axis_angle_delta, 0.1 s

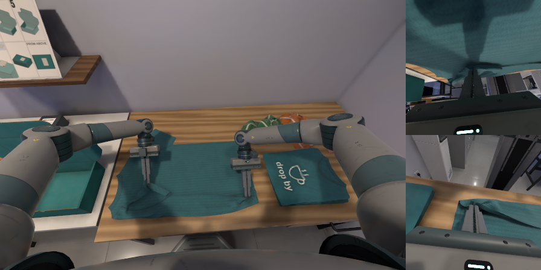R 361 -219 833, -76 -2 -65, -3 100 0, 3. L 440 245 848, -76 -2 -65, 3 -100 0, 3. Base. Head -3 52. Camera 132 -4 1582, 61 -3 -79, -5 -100 0

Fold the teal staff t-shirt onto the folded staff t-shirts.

right position: 1.1 0.1 -0.1; rotation: -0.11 -0.99 0.07 0.1; gripper: 0.2
left position: 1.0 0.1 -0.3; gripper: 0.1
base: 0.0 0.0 0.0
